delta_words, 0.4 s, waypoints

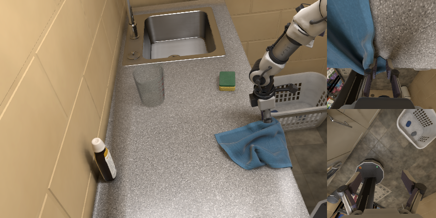R 559 705 1073, 0 100 0, 70 0 72, 96. L 281 783 723, 17 99 0, -1 0 100, 23. Camera 803, -8 69 72, 99 11 0

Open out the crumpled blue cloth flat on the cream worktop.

R right 0 tipaway 0 L right 1 down 2 tipaway 0
